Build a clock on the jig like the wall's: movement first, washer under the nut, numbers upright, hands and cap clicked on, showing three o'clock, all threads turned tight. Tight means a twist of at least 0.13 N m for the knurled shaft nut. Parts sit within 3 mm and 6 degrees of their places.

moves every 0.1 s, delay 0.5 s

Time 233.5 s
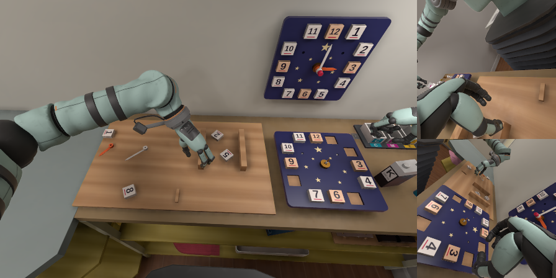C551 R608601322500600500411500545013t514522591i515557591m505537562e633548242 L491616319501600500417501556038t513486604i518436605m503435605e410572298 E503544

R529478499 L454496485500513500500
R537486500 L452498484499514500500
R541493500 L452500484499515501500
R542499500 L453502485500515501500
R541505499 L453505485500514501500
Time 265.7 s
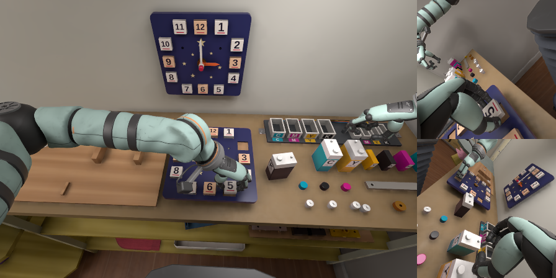C552 R596601324501600499411501545013t514522591i515557591m505537562e632559245 L514620300500600500400500505027t513481604i518442605m503442605e418567302 E503544

L498503500
L499503499
L499503498
L499503498
L499501499
hold
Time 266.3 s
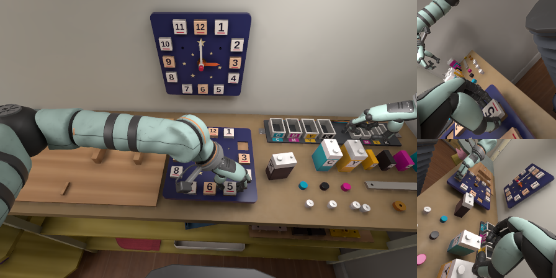C552 R596601324501600499411501545013t514522591i515557591m505537562e632559245 L513621300501600498400501506027t513481604i518442605m503442605e417568302 E503544

hold
hold
hold
hold
hold
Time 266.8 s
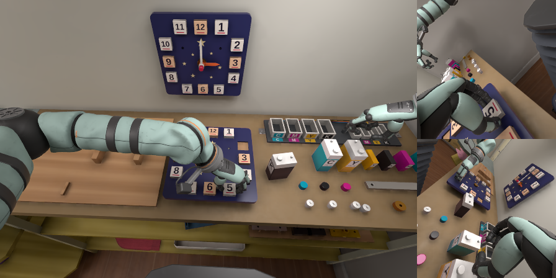C552 R596601324501600499411501545013t514522591i515557591m505537562e632559245 L513623300501600498400501507027t513481604i518442605m503442605e417570301 E503544

Lt500493499i500505499m500502500
Lt499500500i500501500m500501500
Lt500501500i500499500m500499500
Lt500502500i500498500m500498500
Lt500502500i500498500m500497500
Lt500502500i500497500m500497500
Lt500503500i500497500m500497500
Lt500502500i500497500m500497500
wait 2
L498493500500499499500i500499500
L497482501500495499500
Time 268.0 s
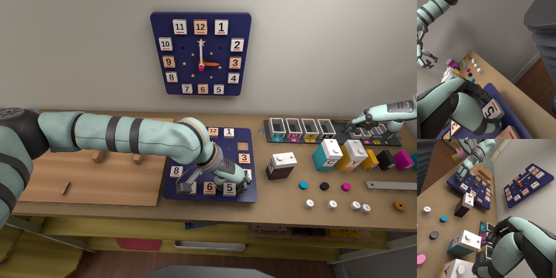C552 R596601324501600499411501545013t514522591i515557591m505537562e632559245 L513623300501600498400501507033t513484604i518439605m503438605e417570301 E503544

L492477503500490500500
L485478508500485500500
L480483512500482500500
L477488514500481500500
L476491516500481500500
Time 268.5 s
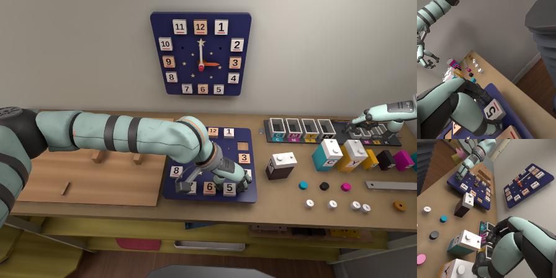C552 R596601324501600499411501545013t514522591i515557591m505537562e632559245 L513621300501600498400502505038t513486604i518436605m503435605e417569301 E503544

L475494516500481500500
L474496516500481501500
L474497516500481501500
L475497516500481500500
L475498516500481500500
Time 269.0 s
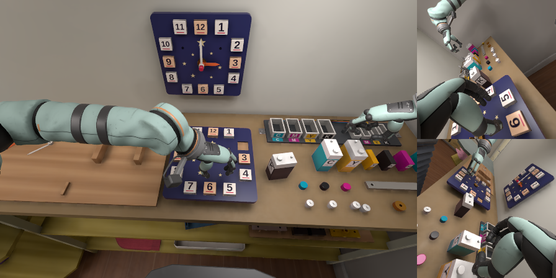C552 R596601324501600499411501545013t514522591i515557591m505537562e632559245 L504612307502600499403502474038t513486604i518436605m503435605e408562299 E503544

L475499516501481501500
L475499516501481501500
L475499516500481500500
L474499517500481500500
L475498517500481501500
